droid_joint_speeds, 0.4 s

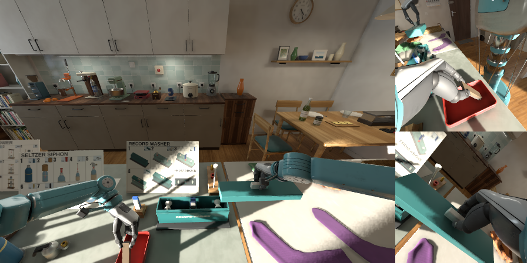R joints 94 60 -105 114 48 -58 69, 509 -273 225, 0 0 -100, 100 0 0, 11, tips 15 32 124, 21 58 125, 4 59 125. L joints 73 44 -104 68 135 -76 -73, 368 245 103, -56 0 -83, 1 100 0, 9, tips 16 -30 124, 16 -64 125, 7 -45 63. Torso joints 362. Base. Camera 141 -3 685, 88 -3 -48, -3 -100 0

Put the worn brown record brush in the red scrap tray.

[0.00, 0.00, 0.00, 0.00, 0.00, 0.00, 0.00, 1.00, 0.000, 0.000, 0.000, 0.000, 0.000, 0.000, 0.000, 0.000, 0.000, -0.15, -0.20, 0.00, -0.38, -0.01, 0.22, -0.38, 1.00, 0.000, 0.000, 0.000, 0.000, 0.000, 0.000, 0.000, 0.000, 0.000, 0.000, 0.000, 0.000, 0.000]
